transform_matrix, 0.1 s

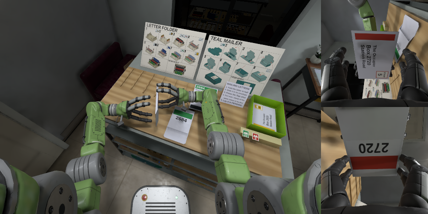R 557 8 158, 1 100 0, 0 0 100, 115, tips 19 -66 147, 18 64 146, -18 65 146, -18 -66 146. L 475 57 157, 0 -100 0, 0 0 -100, 126, tips 18 74 147, 18 -74 147, -18 -75 147, -18 74 147. Base. Head 0 55. Camera 106 0 711, 57 0 -82, 0 -100 0
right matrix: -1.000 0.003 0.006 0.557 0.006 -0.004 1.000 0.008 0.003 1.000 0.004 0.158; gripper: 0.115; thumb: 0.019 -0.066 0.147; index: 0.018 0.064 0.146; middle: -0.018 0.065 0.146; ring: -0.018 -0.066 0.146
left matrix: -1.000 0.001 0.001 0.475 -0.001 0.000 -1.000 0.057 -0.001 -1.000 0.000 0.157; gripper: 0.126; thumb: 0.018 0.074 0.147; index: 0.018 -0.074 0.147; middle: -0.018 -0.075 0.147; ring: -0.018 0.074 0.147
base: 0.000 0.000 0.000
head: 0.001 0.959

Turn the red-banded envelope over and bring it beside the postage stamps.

right matrix: -1.000 0.003 0.007 0.557 0.007 -0.001 1.000 0.008 0.003 1.000 0.001 0.158; gripper: 0.100; thumb: 0.019 -0.053 0.149; index: 0.018 0.044 0.149; middle: -0.018 0.043 0.149; ring: -0.018 -0.042 0.149
left matrix: -1.000 0.001 0.001 0.475 -0.001 0.001 -1.000 0.050 -0.001 -1.000 -0.001 0.158; thumb: 0.018 0.072 0.148; index: 0.018 -0.071 0.148; middle: -0.018 -0.072 0.148; ring: -0.018 0.071 0.148
